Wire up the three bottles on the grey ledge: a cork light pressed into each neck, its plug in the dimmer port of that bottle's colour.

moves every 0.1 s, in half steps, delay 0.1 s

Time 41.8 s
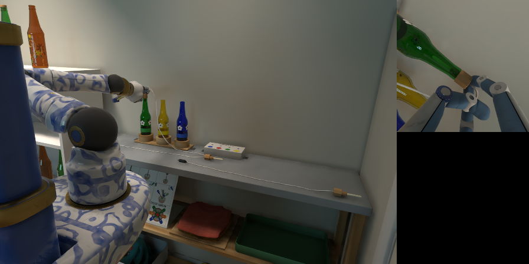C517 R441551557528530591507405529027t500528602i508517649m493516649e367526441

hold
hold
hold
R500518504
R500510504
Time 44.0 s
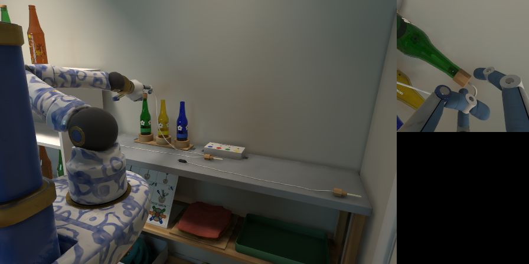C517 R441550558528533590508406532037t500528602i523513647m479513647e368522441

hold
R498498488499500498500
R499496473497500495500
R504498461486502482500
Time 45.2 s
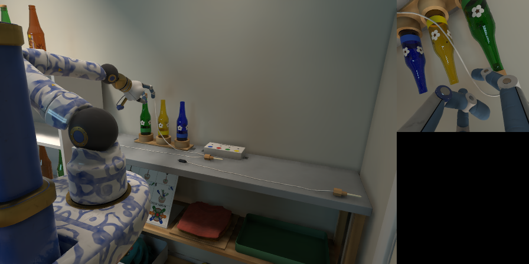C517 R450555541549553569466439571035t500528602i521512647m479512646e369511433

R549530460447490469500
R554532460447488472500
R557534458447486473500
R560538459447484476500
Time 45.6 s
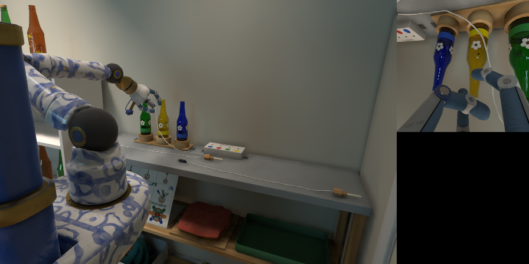C517 R460561532558563551450478584036t500528602i521512647m479512646e370515438

R561538457446484479500e521506539
R562538458445482482500
R563538457443480483500
R564538459443478487500
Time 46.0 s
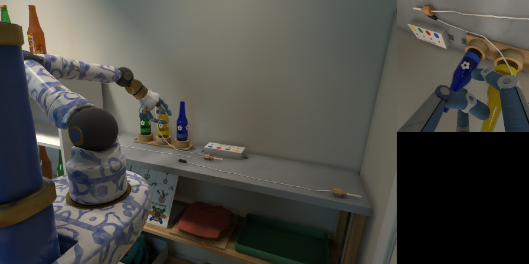C517 R473569522563570533439519577036t500528602i521512647m479512646e374515445

R564538462444476489500
R560538464446476492500e541500544
R558536465447476494500e541506544
R556536468446474497500e543504543
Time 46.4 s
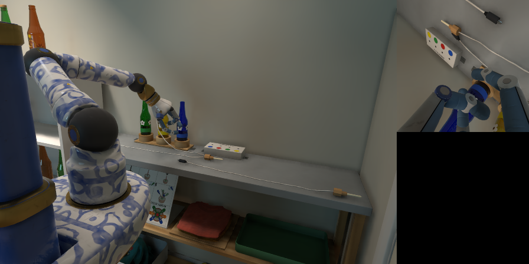C517 R486578513565575514430551550035t500528602i521512647m479512646e383513454

R557536470445474499500e548504543
R555536471455478501500e548504540
R549536474469484501500e542504532
R538530482483492502500e531506524
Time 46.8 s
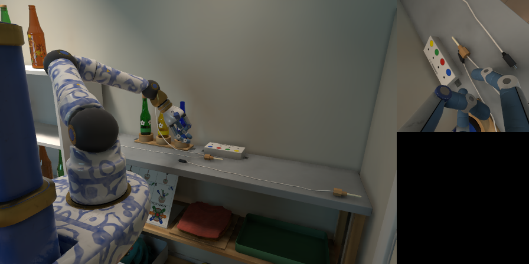C517 R498586506564576497425564515036t500528602i521512647m479512646e393514463

R527522490
R512512496500500500500
hold
R500500500
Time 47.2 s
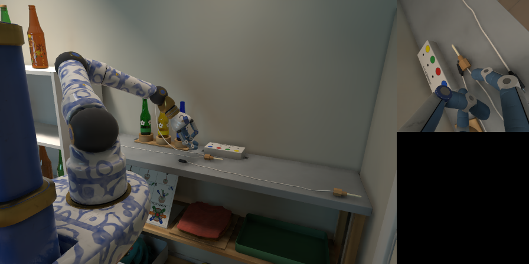C517 R504591503564577493424564507035t500528602i521512647m479512646e398515467

hold
R502500499
R508508498
R519520497
R530532493
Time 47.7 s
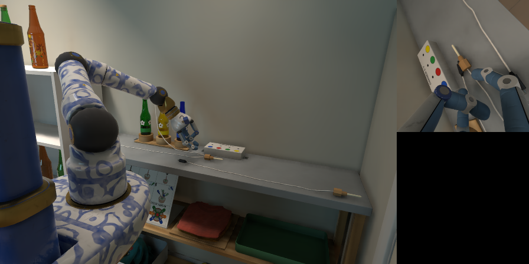C517 R505591503564577494424564508036t500528602i521512647m479512646e398515467

R534540491500502500500
R524536494
R510528497
R498518492
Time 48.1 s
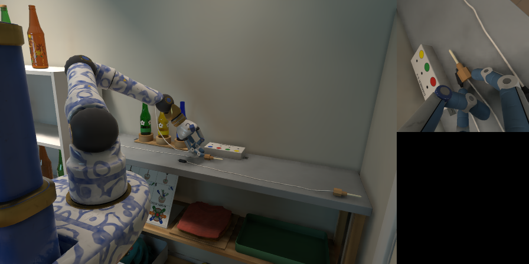C517 R511599502564577493424564508036t500528602i521512647m479512646e404518472

R495512487
R491506480
R489502474
R488500473e483494489
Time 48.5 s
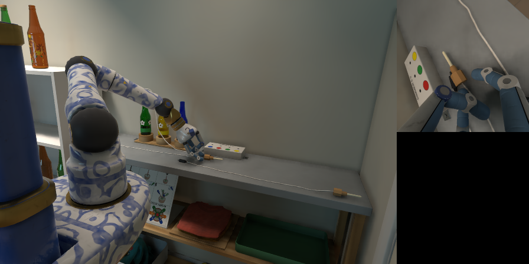C517 R510602499564577493424564508035t500528602i521512647m479512646e403518471

R488498473e485492488
R489490479e486488487
R490482490500500500500
R490478507499500498500
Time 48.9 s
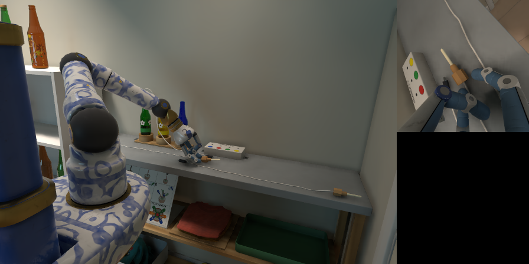C517 R507601494564577494424564508036t500528602i521512647m479512646e400515469

R494478523500500496500
R496484536499500494500
R499494541500500491500
R498498544499500489500
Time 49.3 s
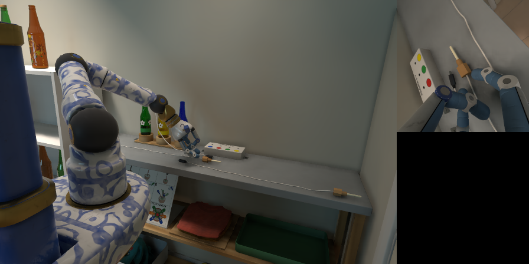C517 R506597498566575493425566508035t500528602i521512647m479512646e397517468

R498500544499500489500
R500500538500500491500e492542511
R501500531e496534509
R500500518501500497500e497518504
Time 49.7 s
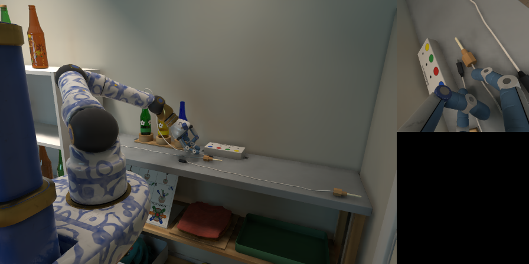C517 R506596508571570492431572508036t500528602i521512647m479512646e395528471

hold
hold
hold
hold
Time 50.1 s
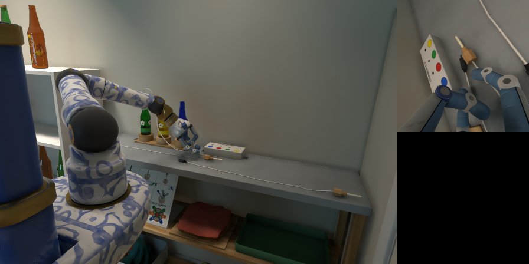C517 R506597509572569493431572508035t500528602i521512647m479512646e395528471

R510506506
R521514509
R523522508
R516524501
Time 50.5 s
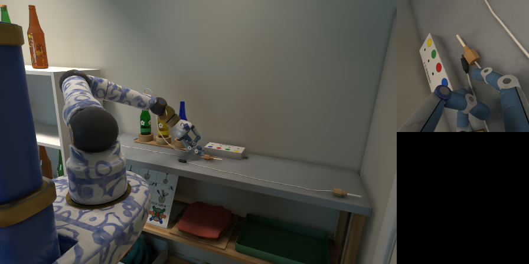C517 R509599510572569492431572508035t500528602i521512647m479512646e397529472

R518518491
R522510486
R525502482
R526500481
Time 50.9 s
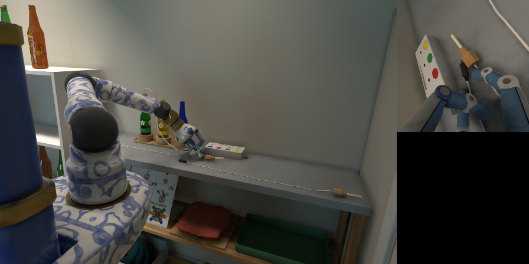C517 R513602509572569493431572508035t500528602i521512647m479512646e400530474

R525500480
R522500482
R508500485
R491500491e486506496
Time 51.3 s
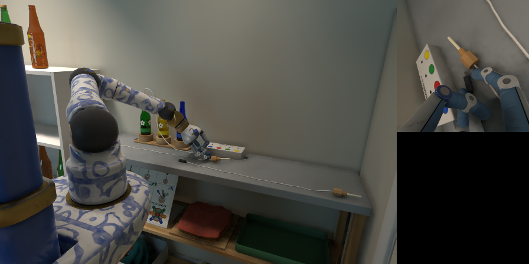C517 R517602505572569493431572508035t500528602i521512647m479512646e404528475

R478500496e475508491
R472500499
R474500502
R477500508
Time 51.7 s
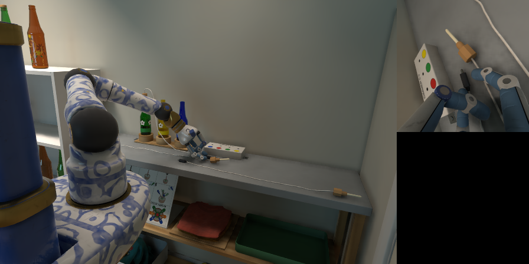C517 R513602504572569493431572508035t500528602i521512647m479512646e400528474

R485498515
R493494517
R499496512
R502498504
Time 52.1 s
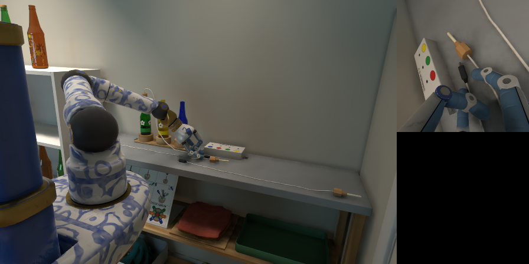C517 R510601507572569493431572508035t500528602i521512647m479512646e398529473

hold
hold
R500500500
hold
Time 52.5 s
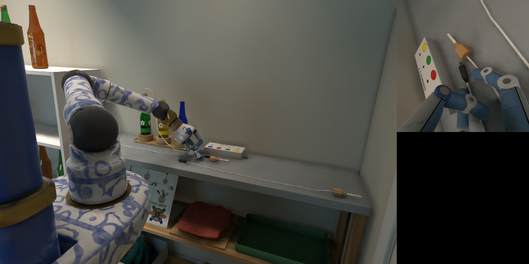C517 R510601507572569493431572508035t500528602i521512647m479512646e398529473

hold
hold
R503500501499504498500
R506504503499510498500
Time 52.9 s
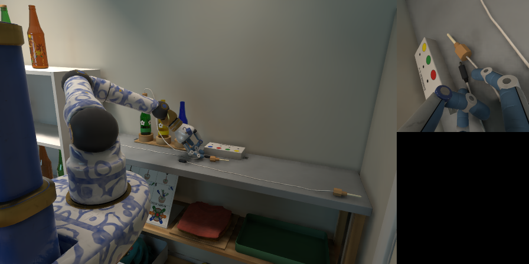C517 R510601507572569492431572508035t500528602i521512647m479512646e398529473

R510508506500514500500
R510512506500516500500
R508516502500512500500
R503518501
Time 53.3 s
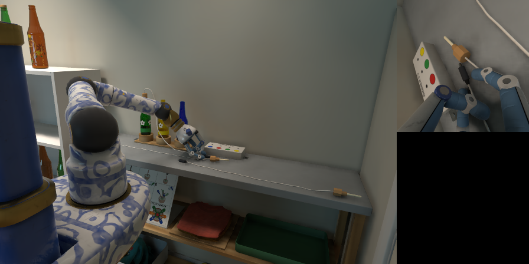C517 R512603508571568485433573514035t500528602i521512647m479512646e401535475

R502514499i500502500
Ri501507501m500505502
Ri501512502m500510503
Ri502516503m499514504
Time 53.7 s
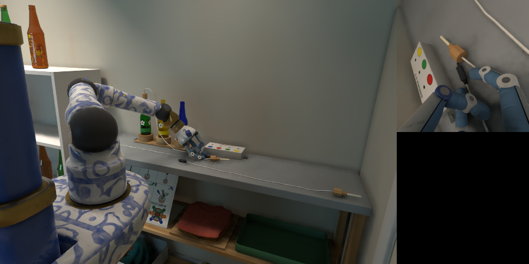C517 R512604508571569484433573515033t500528602i521508645m479508646e401536476

Ri490505503m510504503
Ri479496496m521494495
Ri478496494m521495493
Ri475495489m516497494
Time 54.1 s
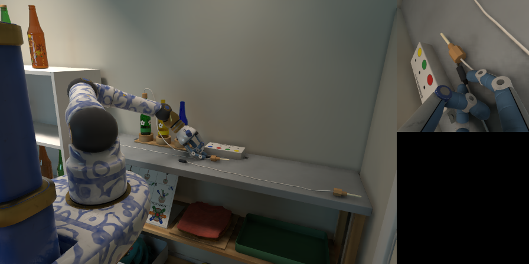C517 R512605508571569484433573515018t500528602i510506645m491506645e401536476

Ri475494485m513498495
Ri474493482m515497494
Ri474493480
hold
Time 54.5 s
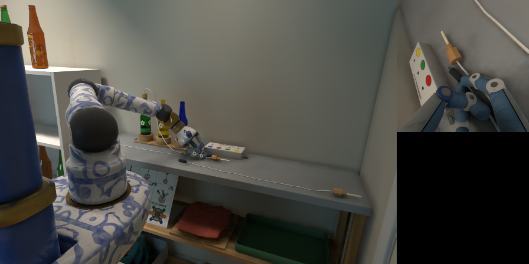C517 R512605508571569484433573515013t500528602i504502643m490503646e401537476

hold
hold
Ri494495495m511499495
Ri491492491m519497488
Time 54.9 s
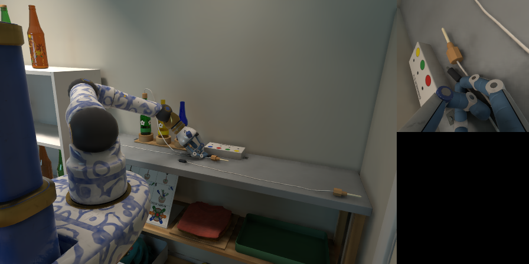C517 R512605508571569484433573515013t500528602i502502642m488501647e402537476

Ri487490487
Ri483490484
Ri478493481m515499491
Ri474496479m516499490
